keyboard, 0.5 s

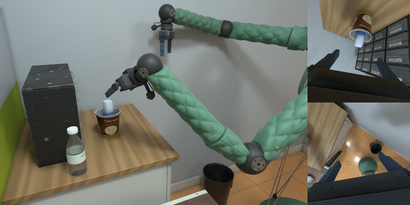R 70 181 1261, 0 100 0, 37 0 93, 110. L -135 275 844, -58 59 55, -69 0 -73, 110. Camera 511, 0 36 93, 100 0 0

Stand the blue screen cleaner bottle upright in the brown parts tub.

esc
